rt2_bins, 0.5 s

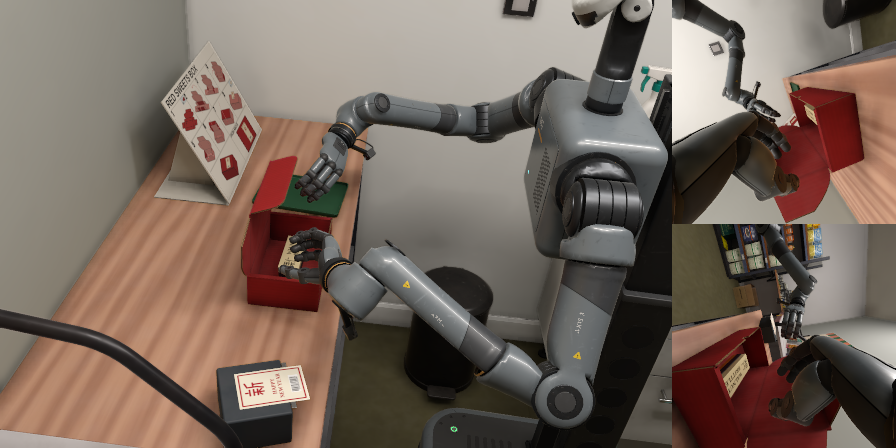R 578 -102 152, 61 41 -68, -27 91 31, 34, tips 17 21 123, 26 72 124, 6 72 124, -15 72 121. L 563 154 153, 88 -31 -35, 31 95 -5, 34, tips 17 -22 124, 26 -72 125, 6 -72 125, -15 -73 121. Base. Camera 389 1146 931, 8 -82 -56, -99 -14 6

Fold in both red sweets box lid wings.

0 143 101 134 137 59 149 165 128 128 128 128 128 128 128 128 128 128 128 128 146 137 137 117 109 109 165 128 128 128 128 128 128 128 128 128 128 128 128 128 128 128
